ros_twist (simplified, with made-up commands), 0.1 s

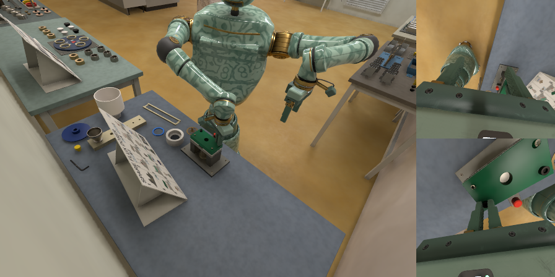R 483 55 142, 0 0 -100, -78 -63 0, 11. L 435 300 328, 0 0 -100, 86 -51 0, 81. Base. Camera 1089 104 792, -68 -11 -73, -23 97 7

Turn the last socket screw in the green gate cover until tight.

right_twist: {linear: {x: 0.000, y: 0.000, z: 0.000}, angular: {x: 0.00, y: 0.00, z: 0.00}}
right_gripper: {position: 0.024}
left_twist: {linear: {x: 0.000, y: 0.000, z: 0.000}, angular: {x: 0.00, y: 0.00, z: 0.00}}
left_gripper: {position: 0.081}
cmd_vel: {linear: {x: 0.000, y: 0.000}, angular: {z: 0.00}}
